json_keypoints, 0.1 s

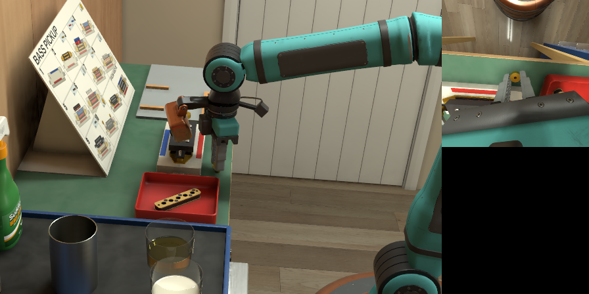R 520 3 27, 0 0 -100, -35 94 0, 20. Camera 448 1371 858, 4 -86 -50, -99 -9 7
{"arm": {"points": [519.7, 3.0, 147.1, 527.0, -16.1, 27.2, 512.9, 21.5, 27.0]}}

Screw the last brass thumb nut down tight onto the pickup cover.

{"arm": {"points": [520.6, 3.0, 170.0, 524.5, -6.9, 50.0, 517.4, 12.2, 50.0]}}
